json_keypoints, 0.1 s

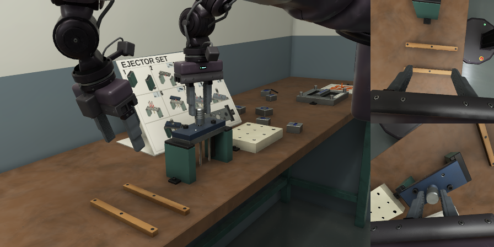R 509 -4 158, 0 0 -100, 43 90 0, 30. L 482 264 164, 0 -34 -94, -100 0 0, 75. Base. Camera -15 655 375, 63 -72 -29, -76 -65 -4
{"right": {"points": [508.9, -3.6, 278.1, 497.9, -26.1, 158.2, 519.5, 18.8, 158.1]}, "left": {"points": [481.3, 304.2, 276.6, 434.3, 264.0, 163.4, 529.2, 263.8, 163.8]}, "base": [0.0, 0.0, 0.000]}

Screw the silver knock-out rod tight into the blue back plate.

{"right": {"points": [508.5, -3.8, 277.5, 503.2, -14.2, 157.5, 513.2, 6.5, 157.5]}, "left": {"points": [481.3, 304.1, 276.7, 434.2, 263.9, 163.5, 529.1, 263.7, 163.9]}, "base": [0.0, -0.1, 0.000]}
